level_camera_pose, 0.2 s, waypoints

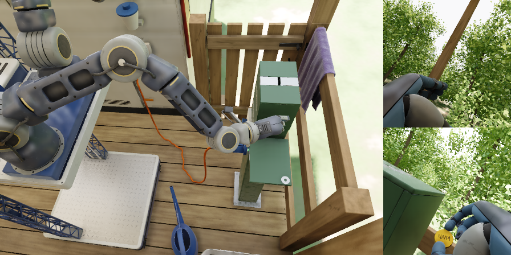R 204 702 435, 47 76 45, 86 -52 -3, 13, tips 14 21 91, 15 55 91, 5 38 54, -9 36 49. L -205 437 867, 68 -6 -73, -64 43 -63, 81, tips 13 10 103, 18 -89 104, 3 -89 105, -11 -90 102. Camera 1757, -8 85 53, 100 9 0
R551675359547576545586448497013t500500500i500500500m500500500r500500500 L449609467568494427436543437081t500500500i500500500m500500500r500500500

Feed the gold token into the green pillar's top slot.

R552668360555575537579439506009t500502498i501496498
